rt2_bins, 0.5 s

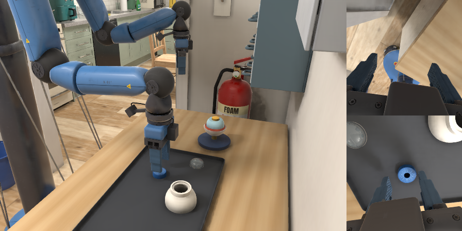R 421 -367 46, 0 1 -100, -36 -93 0, 50. L 516 129 169, 0 0 -100, 0 -100 0, 94. Base. Camera 421 -995 473, 5 91 -42, 100 -6 0

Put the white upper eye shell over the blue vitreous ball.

0 125 126 123 128 128 128 119 128 128 128 128 128 128 0 128 128 128
